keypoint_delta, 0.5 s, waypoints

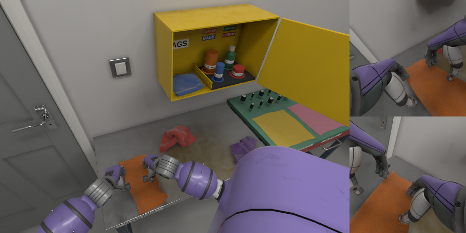R -102 781 421, -16 99 -5, -43 -2 90, 57, tips 15 11 125, 21 83 125, 4 83 125, -12 84 121. L -204 766 375, 19 98 12, 28 7 -96, 59, tips 15 -10 124, 21 -84 126, 4 -84 126, -12 -84 122. Base. Camera 824, 1 70 71, 100 -2 0

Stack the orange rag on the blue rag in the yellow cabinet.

R512500508512500498477496487t500499500i500500500m500500500r500500500 L530513513499499490499501500t500500500i500500500m500500500r500499500
